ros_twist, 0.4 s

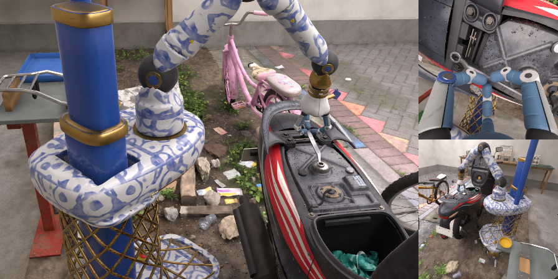R 412 -309 90, 14 13 -98, -72 -67 -19, 10, tips 0 -11 129, 13 5 133, -13 5 133. Base. Camera -696 -799 705, 68 55 -49, 64 -77 3

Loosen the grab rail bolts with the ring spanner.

twist: {linear: {x: -0.055, y: 0.090, z: -0.007}, angular: {x: 0.01, y: 0.01, z: 0.23}}
gripper: {position: 0.000}
thumb: {thumb_x: 0.000, thumb_y: 0.000, thumb_z: 0.000}
index: {index_x: 0.000, index_y: 0.000, index_z: 0.000}
middle: {middle_x: 0.000, middle_y: 0.000, middle_z: 0.000}
cmd_vel: {linear: {x: 0.000, y: 0.000}, angular: {z: 0.000}}
